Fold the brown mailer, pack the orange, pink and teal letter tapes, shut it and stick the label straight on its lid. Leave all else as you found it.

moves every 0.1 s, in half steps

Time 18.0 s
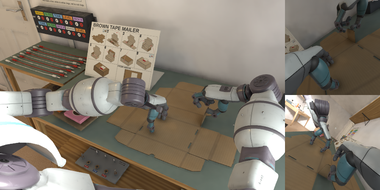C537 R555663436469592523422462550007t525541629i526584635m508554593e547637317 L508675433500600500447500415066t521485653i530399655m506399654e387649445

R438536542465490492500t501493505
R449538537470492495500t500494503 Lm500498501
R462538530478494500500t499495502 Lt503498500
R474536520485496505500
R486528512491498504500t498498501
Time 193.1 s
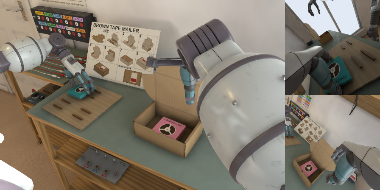C537 R532598386505598521523479595065t521515653i529601655m506601654e545567238 L415672501512599491422514561106t521505653i530380656m506377655e325607439

Lt501492502i500499501m501500500
Lt501479503i499505503m500501500
Lt501466502i499515503m500505500
Li499518502m500509500
Lm500510500
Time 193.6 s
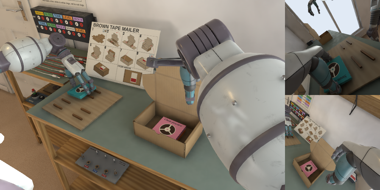C537 R532598386505598521523479595065t521515653i529601655m506601654e545567238 L415672501511599492422514561101t521501654i530380656m506380655e325607439

L502492498500500500500
L503464496503500505500
L502434498507500507500e477470512
L502420498508500510500
L506428489506500509500
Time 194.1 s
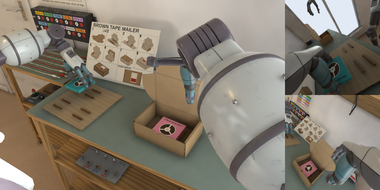C537 R532598386505598521523479595065t521515653i529601655m506601654e545566238 L416660501506600497421507561100t521501654i530380656m506380655e321602441

L521438473504500509500
L539448454505500507500
L560460428
L576474404500498502500
L587484392e515518495
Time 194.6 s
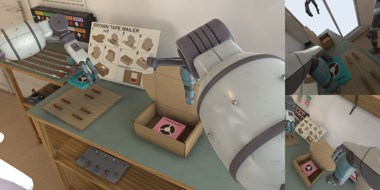C537 R532599386505598520523479595065t521515653i529601655m506601654e545567238 L428648486500600501421500561100t521501654i530380656m506380655e320602441

L589490390
L589496390
L589502392498498498500
L588504394
L590504394
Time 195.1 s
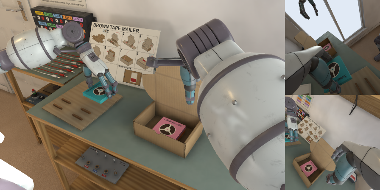C537 R532598386505598520523479595065t521515653i529601655m506601654e545567238 L452647457500600501420499560100t521501654i529380656m506380655e329609439

L596502397
L599502404498498498500
L601500413
L601500423
L599500437
